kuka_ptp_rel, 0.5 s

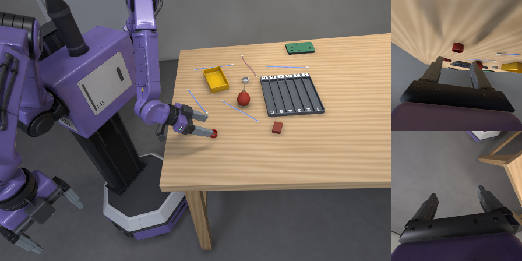R joints 159 -14 -45 95 54 -95 -17, 437 -423 233, 0 0 -100, 0 100 0, 94. L joints 145 -13 44 111 -54 -84 166, 474 78 59, 57 55 -60, -69 72 0, 65. Torso joints 653. Base. Camera 842 -420 719, -43 52 -74, 84 53 -12

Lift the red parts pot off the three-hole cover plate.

R: PTP_REL {A1 0.08, A2 -0.04, A3 -0.04, A4 0.19, A5 -0.03, A6 0.13, A7 -0.16}
L: PTP_REL {A1 -4.95, A2 -1.18, A3 -3.95, A4 -1.54, A5 -4.97, A6 2.67, A7 1.79}
L: GRIP(45.9)
